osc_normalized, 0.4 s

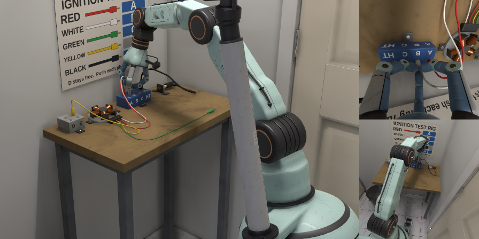R 614 -77 862, 13 23 -96, 44 86 27, 7, tips 0 -12 132, 10 6 132, -10 6 132. Base. Camera -608 1129 1480, 58 -71 -40, -77 -64 1

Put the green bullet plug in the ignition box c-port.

[0.002, -0.002, 0.065, 0.000, 0.000, 0.000, 0.63, 0.000, -0.016, 0.000, 0.019, 0.012, -0.004, -0.019, 0.012, -0.004, 0.000, 0.000, 0.000]
